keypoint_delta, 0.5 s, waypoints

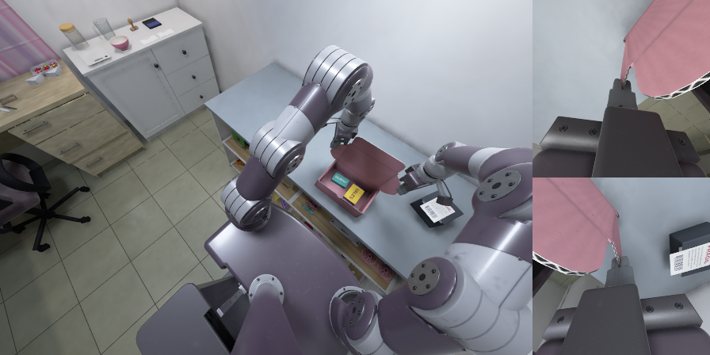R 501 606 250, 6 100 0, 96 -6 27, 2. L 286 607 458, 1 100 7, -26 7 -96, 2. Base. Camera 787, 0 89 45, 100 0 0

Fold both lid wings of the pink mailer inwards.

R466503505495499514483501486 L506503467514499494486501482 B500500500
